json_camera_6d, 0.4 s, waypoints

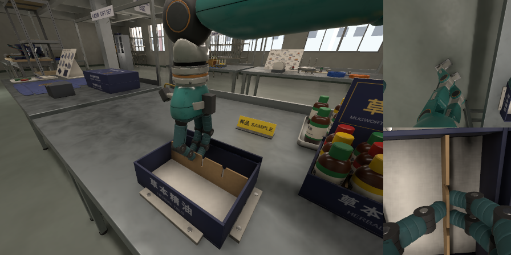R 4 54 326, 4 88 47, 62 -39 68, 0, tips 0 -8 143, 12 8 145, -12 7 145. L -459 -186 63, 0 89 45, 64 -34 69, 126, tips 0 75 145, 12 -74 147, -12 -74 147. Base. Head 6 27. Camera 251, 0 -89 -45
{"right": {"position": [0.004, 0.054, 0.326], "rotation": [-0.786, -0.265, 0.558, 0.617, -0.392, 0.683], "gripper": 0.000, "thumb": [0.000, -0.008, 0.143], "index": [0.012, 0.008, 0.145], "middle": [-0.012, 0.007, 0.145]}, "left": {"position": [-0.459, -0.186, 0.063], "rotation": [-0.769, -0.287, 0.571, 0.640, -0.342, 0.688], "gripper": 0.126, "thumb": [0.000, 0.075, 0.145], "index": [0.012, -0.074, 0.147], "middle": [-0.012, -0.074, 0.147]}, "base": [0.000, 0.000, 0.000], "head": [0.099, 0.469]}

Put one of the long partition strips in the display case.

{"right": {"position": [0.003, 0.051, 0.326], "rotation": [-0.806, -0.256, 0.533, 0.587, -0.459, 0.667], "gripper": 0.000, "thumb": [0.000, 0.008, 0.135], "index": [0.012, -0.005, 0.139], "middle": [-0.012, -0.006, 0.139]}, "left": {"position": [-0.459, -0.186, 0.063], "rotation": [-0.769, -0.288, 0.571, 0.640, -0.343, 0.688], "gripper": 0.126, "thumb": [0.000, 0.075, 0.145], "index": [0.012, -0.074, 0.147], "middle": [-0.012, -0.074, 0.147]}, "base": [0.000, 0.000, 0.000], "head": [0.100, 0.468]}
